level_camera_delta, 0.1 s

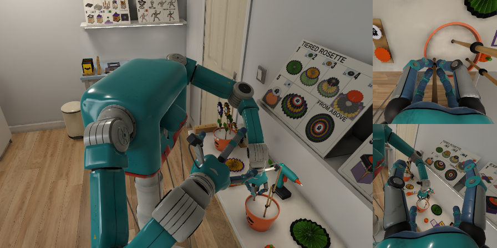R 99 376 481, 51 7 86, 79 37 -49, 126, tips 0 -73 123, 72 0 123, 0 72 123, -72 0 123. L 299 811 783, 12 99 3, 86 -9 -51, 13, tips 0 13 123, 13 0 123, 0 -14 123, -13 0 123. Base. Camera 953, 1 52 85, 100 -1 0

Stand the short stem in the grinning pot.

R500500500 L500500501500500500502t500502500i501500500m500499500r498500500 B500500500
